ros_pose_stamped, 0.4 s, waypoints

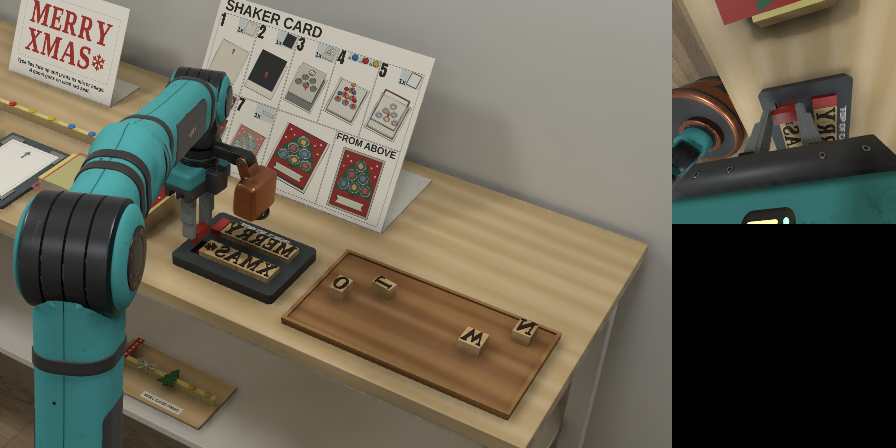R 668 348 861, -8 -1 -100, 99 11 -8, 33. Camera -375 -634 1923, 66 46 -59, 59 -81 4
pose: {position: {x: 0.6682, y: 0.3482, z: 0.8610}, orientation: {x: -0.666, y: -0.745, z: 0.029, w: 0.026}}
gripper: {position: 0.0328}

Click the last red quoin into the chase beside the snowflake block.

pose: {position: {x: 0.6682, y: 0.3473, z: 0.8543}, orientation: {x: -0.668, y: -0.743, z: 0.030, w: 0.026}}
gripper: {position: 0.0238}
